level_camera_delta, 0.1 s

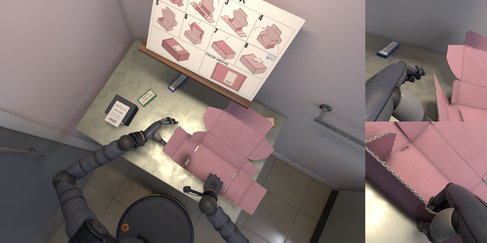R 126 1216 -40, -6 99 -11, 45 13 89, 0, tips 16 33 124, 20 46 123, 4 45 123, -12 46 120, -28 49 110. L -47 1145 192, 82 53 -21, -28 6 -96, 96, tips 14 12 123, 21 -106 124, 4 -106 125, -13 -107 122, -28 -104 102. Base. Camera 1231, 0 98 22, 100 0 0

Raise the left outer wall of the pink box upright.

R500510499498500500500t502521492i500495498m501497499r500500500l500500500 L530501507485508507500t502499500i500500500m500500501l500500500 B500500500
